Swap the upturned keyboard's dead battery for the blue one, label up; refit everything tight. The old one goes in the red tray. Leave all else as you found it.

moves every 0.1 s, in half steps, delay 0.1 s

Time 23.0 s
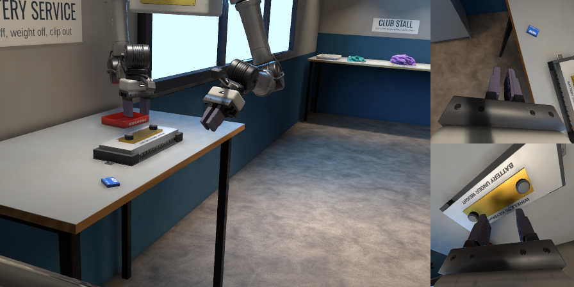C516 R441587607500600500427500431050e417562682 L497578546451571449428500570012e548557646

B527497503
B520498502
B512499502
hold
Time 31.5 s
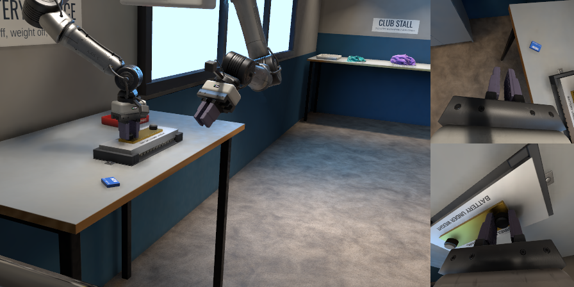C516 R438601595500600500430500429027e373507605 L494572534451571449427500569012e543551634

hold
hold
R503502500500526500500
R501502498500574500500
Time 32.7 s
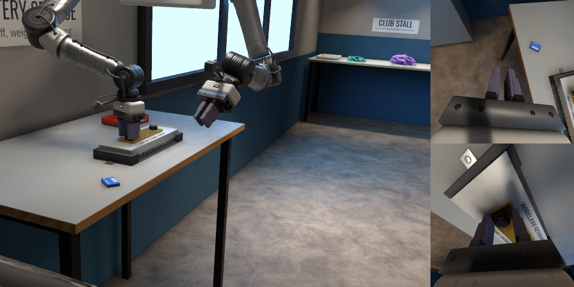C516 R438601595500600500440500580036e367523620 L494572534451571449427500569012e543551634

R502502501499620502500
R500500500499620502500
R500500500500620500500e510538543
R500500500500618500500
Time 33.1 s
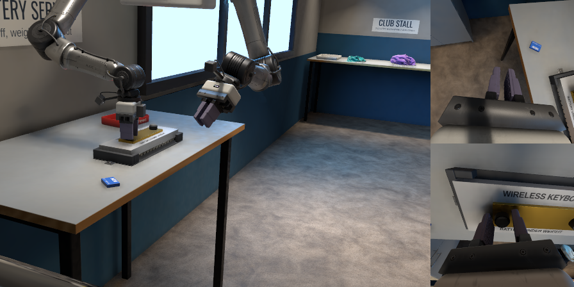C516 R438601595500600500525500597036e368533630 L494572534451571449427500569012e543551634

R500500500500620500500
R502500501500620500500
R500502500499618502500
R501502498499620502500e530534546
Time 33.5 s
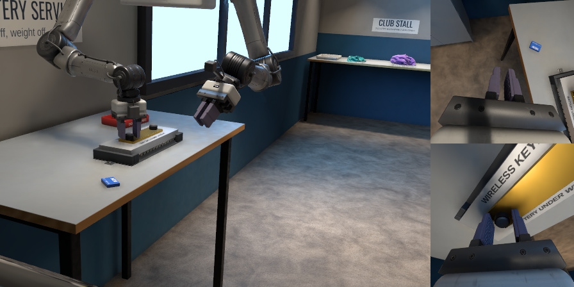C516 R438601595500600501592500540036e372541640 L494572534451571449427500569012e543551634

R501500498500620500500
R500500500500618500500
R502502501500618500500
R502502501499618502500e548526550
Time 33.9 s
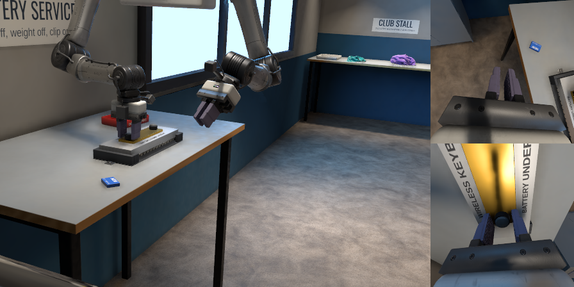C516 R438601595500600501588500453036e379549651 L494572534451571449427500569012e543551634

R500500500499618502500
R500500500500618500500
R500500500500620500500e563516546
R500500500499620502500
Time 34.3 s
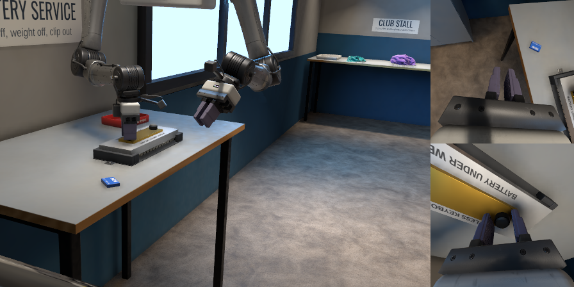C516 R438601595501600501518501402036e391554662 L494572534451571449427500569012e543551634

R501500498499620502500e571508540
R503500500500618500500
R500500500500590500500
R500500500499544502500
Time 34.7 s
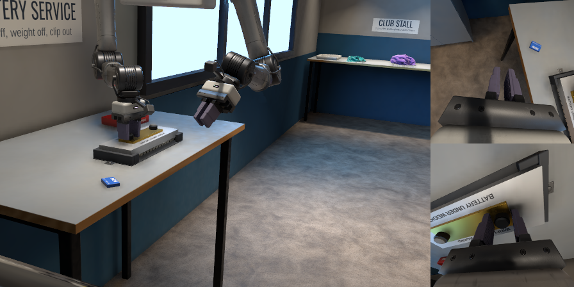C516 R438601595501600501436501423036e407556670 L494573534451571449427500569012e543551634

hold
hold
R501500498500500500500
hold
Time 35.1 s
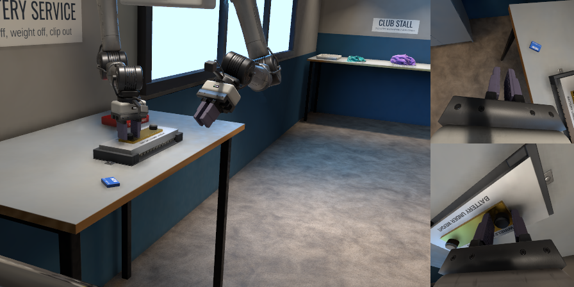C516 R438601595500600500428500430036e411556672 L494572534451571449427500569012e543551634

hold
R500498500500498500464
hold
R500500500
hold
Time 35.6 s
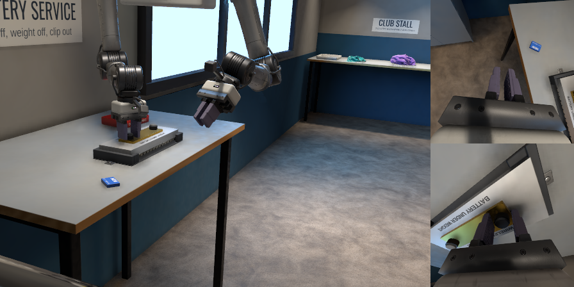C516 R438601595500600500428500430036e411556672 L494572534451571449427500569012e543551634

hold
hold
hold
hold
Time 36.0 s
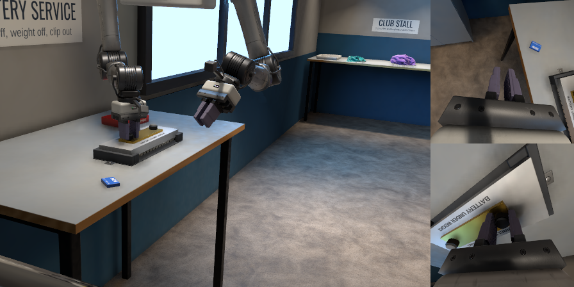C516 R438601595500600500428500430025e411556672 L494572534451571449427500569012e543551634

R500500500500474500500
R500500500500426500500e444502477
R500500500500392500500
R500498500500382500500
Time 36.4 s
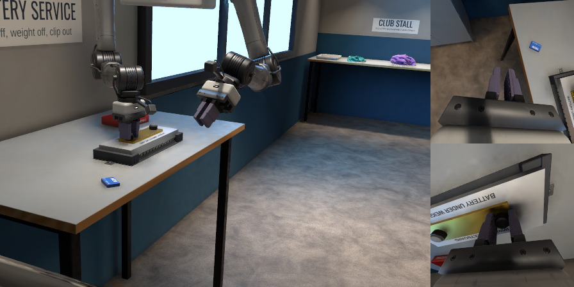C516 R438601595500600500458500409025e406556670 L494573534451571449427500569012e543551634

R500498500500380500500e425488457
R500498500500380500500
R500498500500380500500
R500498500500382500500e440476451
